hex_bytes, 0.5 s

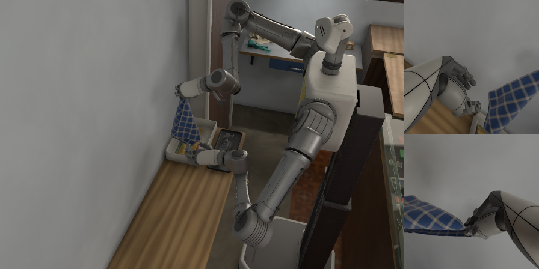R -73 902 1291, -29 62 73, -93 0 -37, 0, tips 17 42 136, 25 53 135, 8 53 136, -12 51 131. L -17 1068 1143, -34 34 87, 93 -1 36, 36, tips 14 -25 134, 24 -77 136, 6 -77 135, -12 -77 131. Base. Camera 1371, 1 66 75, 100 -1 0

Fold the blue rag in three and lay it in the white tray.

800800800800800800FFF800800800800800800800800800800800800800800800800800800A65800800800800800800800800800800800800800800800
